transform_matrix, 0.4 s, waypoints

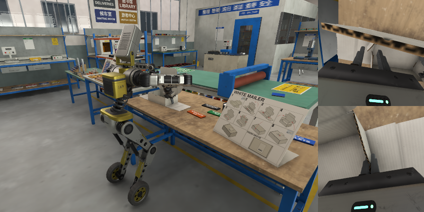R 447 -117 20, 40 -3 -91, -6 -100 0, 3. L 481 159 114, 15 -2 -99, -7 -100 0, 36. Base. Camera -740 -1174 576, 65 68 -35, 72 -70 -1
right matrix: 0.913 -0.061 0.403 0.447 -0.055 -0.998 -0.027 -0.117 0.404 0.002 -0.915 0.020; gripper: 0.003
left matrix: 0.986 -0.074 0.149 0.481 -0.072 -0.997 -0.016 0.159 0.149 0.005 -0.989 0.114; gripper: 0.036
base: 0.000 0.000 0.000

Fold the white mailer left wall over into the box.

right matrix: 0.911 -0.069 0.406 0.445 -0.055 -0.997 -0.046 -0.120 0.408 0.020 -0.913 0.009; gripper: 0.000
left matrix: 0.997 -0.073 0.027 0.472 -0.071 -0.995 -0.069 0.248 0.032 0.067 -0.997 0.081
